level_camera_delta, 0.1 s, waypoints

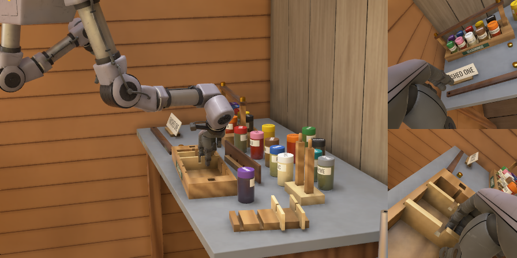R 25 545 1776, -3 100 7, -21 -7 98, 24, tips 15 27 124, 22 67 125, 5 66 125, -11 40 63, -27 39 56. L -325 321 2131, 0 100 0, -81 0 -59, 96, tips 15 12 123, 26 -105 124, 5 -106 125, -16 -106 122, -40 -102 103. Base. Camera 588, -1 24 97, 100 3 0

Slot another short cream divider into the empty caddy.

R501465498501500499499t500499500i500500500m500500500r500500502l500499504 L500500500t500500500 B500500500
